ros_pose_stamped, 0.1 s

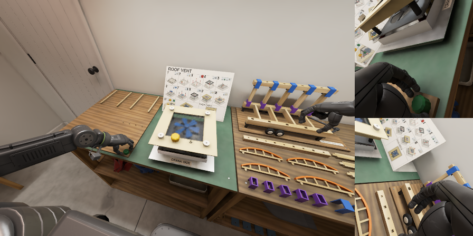R 540 -363 234, -1 -2 -100, 82 57 -2, 40, tips 12 13 104, 20 66 105, 5 66 106, -8 34 56, -18 33 50. L 373 350 29, 0 0 -100, -79 61 0, 33, tips 13 -17 104, 20 -63 105, 5 -63 106, -8 -34 56, -18 -33 50. Base. Camera 133 22 540, 71 19 -68, 26 -97 0
right_pose: {position: {x: 0.5404, y: -0.3631, z: 0.2343}, orientation: {x: 0.463, y: 0.886, z: -0.012, w: 0.002}}
right_gripper: {position: 0.0398}
right_thumb: {thumb_x: 0.0123, thumb_y: 0.0132, thumb_z: 0.1043}
right_index: {index_x: 0.0200, index_y: 0.0655, index_z: 0.1053}
right_middle: {middle_x: 0.0053, middle_y: 0.0658, middle_z: 0.1055}
right_ring: {ring_x: -0.0079, ring_y: 0.0339, ring_z: 0.0559}
right_little: {little_x: -0.0180, little_y: 0.0331, little_z: 0.0497}
left_pose: {position: {x: 0.3729, y: 0.3496, z: 0.0286}, orientation: {x: -0.440, y: 0.898, z: -0.001, w: 0.000}}
left_gripper: {position: 0.0332}
left_thumb: {thumb_x: 0.0129, thumb_y: -0.0168, thumb_z: 0.1039}
left_index: {index_x: 0.0198, index_y: -0.0626, index_z: 0.1052}
left_middle: {middle_x: 0.0049, middle_y: -0.0628, middle_z: 0.1057}
left_ring: {ring_x: -0.0082, ring_y: -0.0336, ring_z: 0.0557}
left_little: {little_x: -0.0181, little_y: -0.0328, little_z: 0.0504}
base: {forward: 0.0000, left: 0.0000, turn_left: 0.000}

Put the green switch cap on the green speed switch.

right_pose: {position: {x: 0.5404, y: -0.3631, z: 0.2342}, orientation: {x: 0.463, y: 0.886, z: -0.012, w: 0.002}}
right_gripper: {position: 0.0395}
right_thumb: {thumb_x: 0.0124, thumb_y: 0.0135, thumb_z: 0.1049}
right_index: {index_x: 0.0202, index_y: 0.0657, index_z: 0.1059}
right_middle: {middle_x: 0.0053, middle_y: 0.0659, middle_z: 0.1055}
right_ring: {ring_x: -0.0079, ring_y: 0.0339, ring_z: 0.0560}
right_little: {little_x: -0.0180, little_y: 0.0332, little_z: 0.0492}
left_pose: {position: {x: 0.3726, y: 0.3504, z: 0.0280}, orientation: {x: -0.441, y: 0.898, z: -0.001, w: 0.000}}
left_gripper: {position: 0.0260}
left_thumb: {thumb_x: 0.0128, thumb_y: -0.0208, thumb_z: 0.1049}
left_index: {index_x: 0.0198, index_y: -0.0575, index_z: 0.1052}
left_middle: {middle_x: 0.0049, middle_y: -0.0568, middle_z: 0.1057}
left_ring: {ring_x: -0.0083, ring_y: -0.0336, ring_z: 0.0558}
left_little: {little_x: -0.0176, little_y: -0.0329, little_z: 0.0498}
